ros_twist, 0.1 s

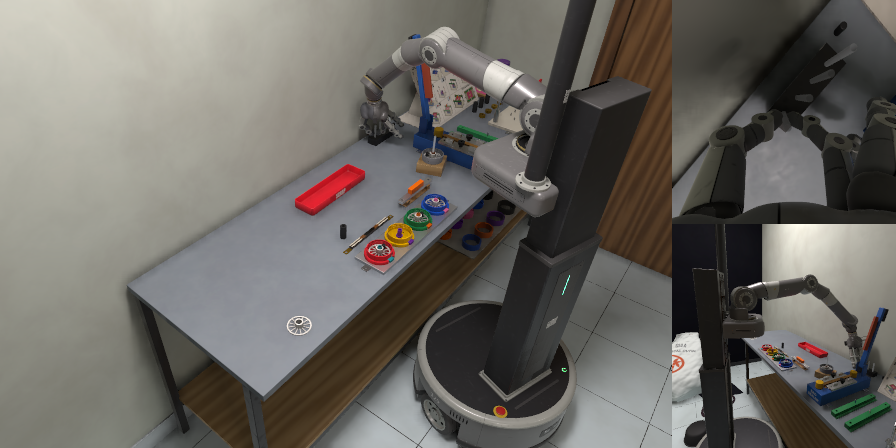R 822 27 858, 25 -24 -94, -55 -83 7, 3, tips 0 -13 175, 30 112 167, 0 14 177, -30 105 172. Base. Camera -777 1211 1949, 66 -41 -62, -53 -85 0

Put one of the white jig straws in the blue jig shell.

twist: {linear: {x: 0.000, y: 0.000, z: 0.000}, angular: {x: 0.00, y: 0.00, z: 0.00}}
gripper: {position: 0.000}
thumb: {thumb_x: 0.000, thumb_y: 0.000, thumb_z: 0.000}
index: {index_x: 0.000, index_y: -0.024, index_z: 0.018}
middle: {middle_x: 0.000, middle_y: 0.000, middle_z: 0.000}
ring: {ring_x: 0.000, ring_y: -0.012, ring_z: 0.011}
cmd_vel: {linear: {x: 0.000, y: 0.000}, angular: {z: 0.00}}
